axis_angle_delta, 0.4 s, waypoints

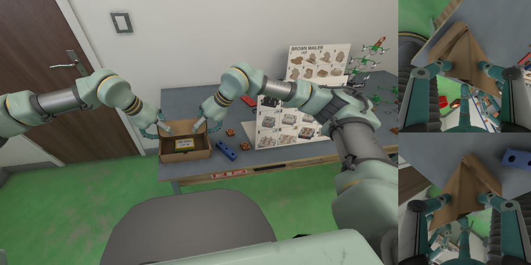R 500 -77 148, 15 40 -90, -96 -14 -22, 56, tips 0 -37 146, 31 18 146, -31 17 146. L 498 75 149, 16 -40 -90, 97 -13 22, 57, tips 0 37 147, 32 -18 147, -32 -18 147. Base. Head -8 48. Camera 104 -11 559, 66 -9 -75, -14 -99 0

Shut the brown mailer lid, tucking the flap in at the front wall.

right position: -2.6 -0.8 -3.7; rotation: -0.34 -0.91 0.22 18.6; gripper: 3.5; thumb: 0.0 0.5 -0.1; index: -0.7 -0.3 -0.1; middle: 0.6 -0.4 -0.1
left position: -2.6 0.7 -3.6; rotation: 0.36 -0.91 -0.21 18.2; gripper: 5.4; thumb: 0.0 -0.2 0.0; index: -0.2 0.0 -0.1; middle: 0.0 0.0 0.0
base: 0.0 0.0 0.0
